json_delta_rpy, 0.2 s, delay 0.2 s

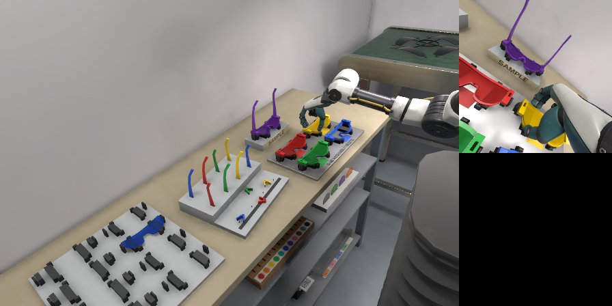R 508 -487 48, 0 0 -100, 98 -20 0, 43, tips 15 18 124, 24 75 125, 6 76 126, -10 41 66, -21 39 59. Base. Camera 190 590 697, 46 -69 -56, -86 -50 -9

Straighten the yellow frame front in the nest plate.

{"arm": {"position": {"x": -7.6, "y": 1.6, "z": 0.2}, "index": {"index_x": -0.9, "index_y": 0.1, "index_z": 0.2}}}
